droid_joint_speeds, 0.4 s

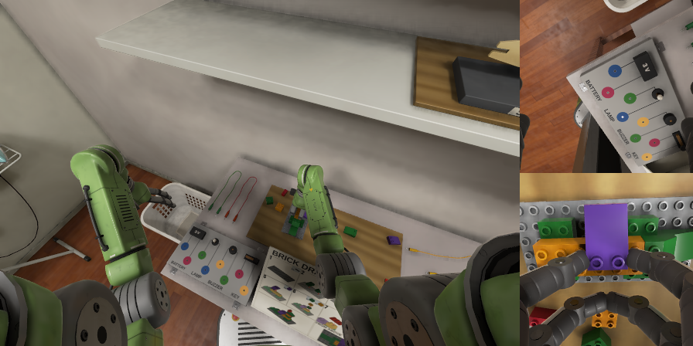R joints 0 -4 35 59 145 110 -8, 494 -191 75, 1 1 -100, -89 46 0, 24, tips 18 -19 146, 18 21 146, -18 5 141, -18 -5 141. L joints 23 -33 86 61 116 153 -145, 409 338 283, 0 0 -100, 54 -84 0, 126, tips 18 74 147, 18 -74 147, -18 -74 147, -18 74 147. Torso joints 827. Base. Camera 103 -3 904, 58 -3 -81, -5 -100 0

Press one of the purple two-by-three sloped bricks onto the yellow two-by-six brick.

[0.00, -0.03, 0.04, 0.03, -0.03, 0.05, -0.03, 0.78, 0.000, -0.068, 0.029, -0.001, 0.094, 0.047, 0.000, 0.053, 0.032, 0.000, -0.053, 0.031, 0.01, -0.02, 0.01, 0.02, 0.00, 0.00, -0.01, 0.00, 0.000, 0.000, 0.000, 0.000, 0.000, 0.000, 0.000, 0.000, 0.000, 0.000, 0.000, 0.000, 0.000, 0.000, 0.000, 0.000]
